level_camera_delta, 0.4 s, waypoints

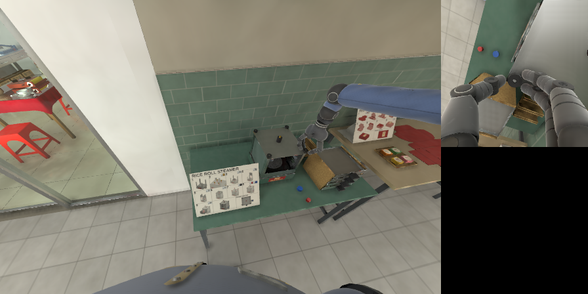R 528 663 627, -1 100 0, -52 0 85, 31, tips 0 -29 176, 15 24 177, -15 25 178. Base. Camera 979, 0 71 70, 100 1 0

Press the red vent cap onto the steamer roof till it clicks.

R504476486501499500506t500499501i500505500m500504501 B500501500
